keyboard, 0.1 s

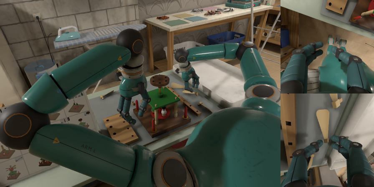R 263 602 932, 35 93 11, 64 -33 69, 21, tips 0 -20 145, 12 18 146, -12 19 146. L -44 390 462, -3 100 -2, 77 4 64, 21, tips 0 19 145, 12 -18 146, -12 -19 147. Base. Camera 671, -4 55 83, 100 8 0

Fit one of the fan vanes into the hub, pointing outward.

R> d1 r1 s4 i1 l1 x1
